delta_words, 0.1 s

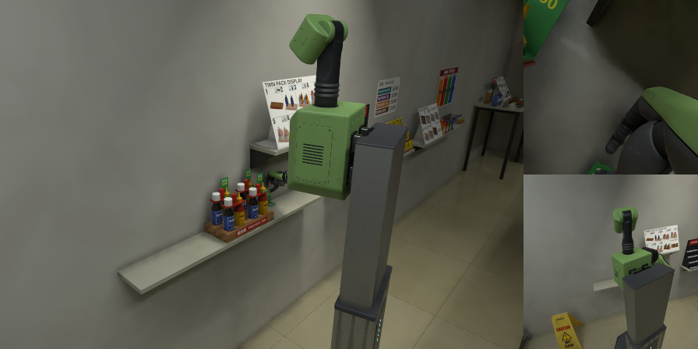R 50 740 1757, -31 87 38, -51 -49 70, 11, tips 16 29 124, 15 65 125, 6 43 74, -10 40 66. Base. Camera 844, 1 36 93, 100 -2 0

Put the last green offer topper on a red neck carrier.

R down 10 away 14 tipaway 3 ccw 1 tipleft 1t500500500i500499500m500500499r500500500 B500500500
